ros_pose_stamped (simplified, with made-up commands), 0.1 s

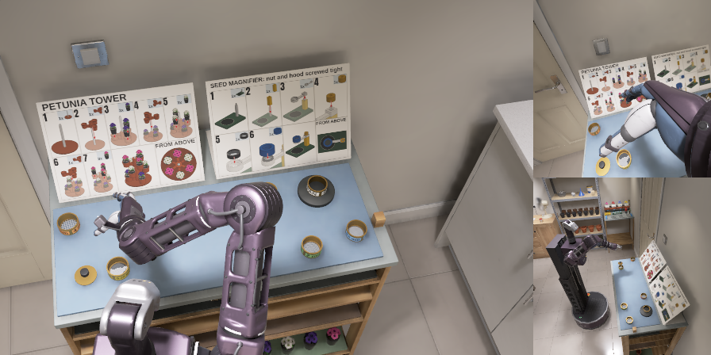R 433 130 334, 24 69 -68, 95 -32 0, 81, tips 13 -11 103, 20 89 104, 5 90 105, -9 34 56, -18 33 50. Base. Camera -326 -176 1551, 58 -3 -81, 1 -100 5
pose: {position: {x: 0.4329, y: 0.1296, z: 0.3341}, orientation: {x: -0.744, y: -0.536, z: -0.326, w: 0.232}}
gripper: {position: 0.0806}
thumb: {thumb_x: 0.0126, thumb_y: -0.0106, thumb_z: 0.1032}
index: {index_x: 0.0198, index_y: 0.0889, index_z: 0.1043}
middle: {middle_x: 0.0052, middle_y: 0.0896, middle_z: 0.1053}
ring: {ring_x: -0.0086, ring_y: 0.0340, ring_z: 0.0559}
little: {little_x: -0.0181, little_y: 0.0330, little_z: 0.0503}
base: {forward: 0.0000, left: 0.0000, turn_left: 0.000}

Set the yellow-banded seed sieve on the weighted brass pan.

pose: {position: {x: 0.4327, y: 0.1299, z: 0.3117}, orientation: {x: -0.743, y: -0.536, z: -0.326, w: 0.233}}
thumb: {thumb_x: 0.0125, thumb_y: -0.0103, thumb_z: 0.1033}
middle: {middle_x: 0.0048, middle_y: 0.0896, middle_z: 0.1053}
ring: {ring_x: -0.0086, ring_y: 0.0341, ring_z: 0.0558}
little: {little_x: -0.0179, little_y: 0.0327, little_z: 0.0503}
base: {forward: 0.0000, left: -0.0001, turn_left: 0.000}
